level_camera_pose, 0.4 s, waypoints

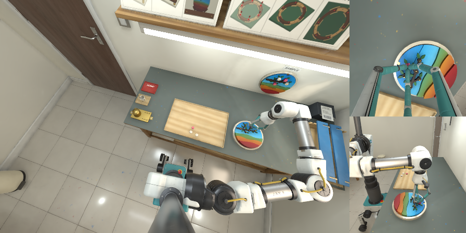R 574 890 274, 0 100 1, -42 0 -91, 3, tips 0 -8 199, 7 4 199, -6 4 199. Base. Camera 945, 0 93 36, 100 0 0
R643723319500600501458500409003t500500500i500500500m500500500 B500500500

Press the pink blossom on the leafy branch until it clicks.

R643720318500600500459500409020t500489502i509504502m490505502
